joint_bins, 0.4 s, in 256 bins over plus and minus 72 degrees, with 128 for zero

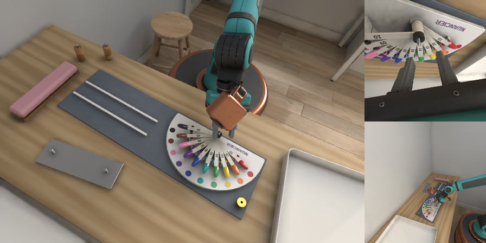R joints 5 -13 128 18 34 -31, 604 -7 93, 54 13 -83, -25 97 -1, 37. Camera 959 -97 653, -55 -5 -84, -20 98 7

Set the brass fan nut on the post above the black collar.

129 144 109 133 163 68 86
